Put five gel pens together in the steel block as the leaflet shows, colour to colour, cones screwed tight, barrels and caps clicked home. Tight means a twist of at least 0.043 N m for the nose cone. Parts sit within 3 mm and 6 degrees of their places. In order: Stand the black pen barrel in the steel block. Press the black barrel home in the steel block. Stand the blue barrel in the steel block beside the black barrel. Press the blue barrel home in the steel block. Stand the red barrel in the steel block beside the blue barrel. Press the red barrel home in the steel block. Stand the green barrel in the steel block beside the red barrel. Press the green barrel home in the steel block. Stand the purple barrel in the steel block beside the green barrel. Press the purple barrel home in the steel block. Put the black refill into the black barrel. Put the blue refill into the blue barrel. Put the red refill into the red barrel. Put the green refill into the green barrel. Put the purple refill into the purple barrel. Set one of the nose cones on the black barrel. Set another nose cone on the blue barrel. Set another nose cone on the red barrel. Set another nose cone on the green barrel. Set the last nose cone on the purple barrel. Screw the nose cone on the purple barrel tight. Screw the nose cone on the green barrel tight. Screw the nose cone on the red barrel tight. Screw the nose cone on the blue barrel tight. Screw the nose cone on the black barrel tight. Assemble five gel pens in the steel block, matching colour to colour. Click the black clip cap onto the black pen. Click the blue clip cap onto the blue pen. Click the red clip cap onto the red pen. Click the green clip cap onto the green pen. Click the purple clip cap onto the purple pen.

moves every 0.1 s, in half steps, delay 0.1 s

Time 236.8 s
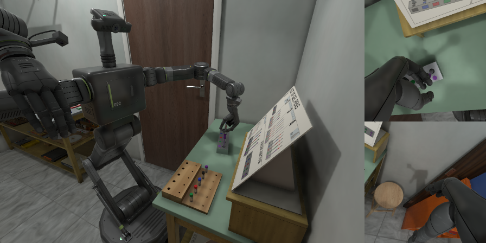C525 R430542335500600500579500439096t515488623i521606624m504606625r487607622l472604602e348539342 L555613459437577511424436514010t515467624i524442625m506441625r490460566l479461559e530544526

L501510507502632501500i500491502e506502470
L502512505502632501500i500491502e505506476
L502512505501630503500m502491503e503504482
L502512505501632503500e502502490
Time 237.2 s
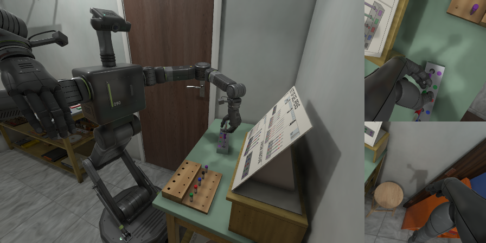C525 R430542335500600500579500439096t515488623i521606624m504606625r487607622l472604602e348539342 L556613461470577556463436567011t515467624i524442625m506440625r490460566l479461559e531544519

L504512506502632501500i500490502
L502512505502634501500
L503512503502632501500i500490502
L503512503502632501500e496500520
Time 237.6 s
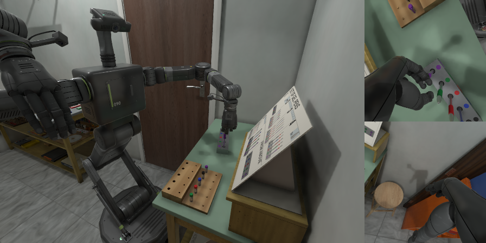C525 R430542335500600500579500439096t515488623i521606624m504606625r487607622l472604602e348539342 L559612461532577556537436567011t515467624i524441625m506440626r490460566l479461559e531545520

L503512503502632501500i500490502e495496524
L503512503502632501500
L503512503502630501500
L503500503503594499500m502492502
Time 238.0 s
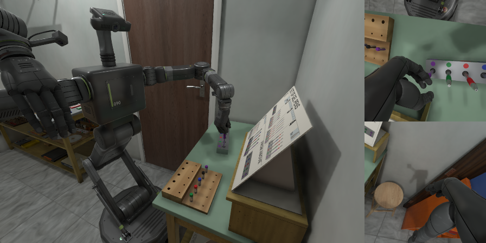C525 R430542335500600500579500439096t515488623i521606624m504606625r487607622l472604602e348539342 L561612459562577517573436522012t515467624i524440625m506439626r490460566l479461559e530544524

L503484503503546499500i500490503
L504480502502478501500
L502486501500420500500i500497501m501498500e507486473
L499492502500382500500i499501499m501502499
